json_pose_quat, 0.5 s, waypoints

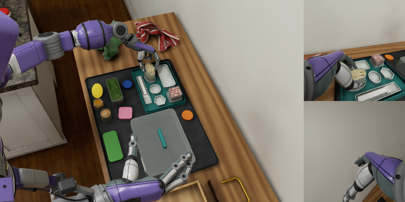R 461 -208 1378, 65 75 -13, 76 -64 7, 96, tips 15 -12 123, 21 106 124, 4 106 125, -13 107 122. L 632 337 929, 1 -54 -84, -100 -1 0, 38, tips 16 -20 124, 24 -73 126, 6 -73 125, -10 -43 56. Base. Camera 361 -394 1897, 20 49 -85, 95 -32 4
{"right": {"position": [0.461, -0.208, 1.378], "rotation": [0.253, -0.672, -0.339, -0.608], "gripper": 0.096, "thumb": [0.015, -0.012, 0.123], "index": [0.021, 0.106, 0.124], "middle": [0.004, 0.106, 0.125], "ring": [-0.013, 0.107, 0.122]}, "left": {"position": [0.632, 0.337, 0.929], "rotation": [0.197, 0.683, -0.674, 0.200], "gripper": 0.038, "thumb": [0.016, -0.020, 0.124], "index": [0.024, -0.073, 0.126], "middle": [0.006, -0.073, 0.125], "ring": [-0.010, -0.043, 0.056]}, "base": [0.000, 0.000, 0.000]}

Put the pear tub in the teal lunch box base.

{"right": {"position": [0.461, -0.207, 1.377], "rotation": [0.255, -0.671, -0.342, -0.607]}, "left": {"position": [0.632, 0.337, 0.911], "rotation": [0.197, 0.684, -0.673, 0.200], "gripper": 0.024, "thumb": [0.016, -0.022, 0.124], "index": [0.024, -0.072, 0.125], "middle": [0.006, -0.072, 0.125], "ring": [-0.010, -0.042, 0.056]}}
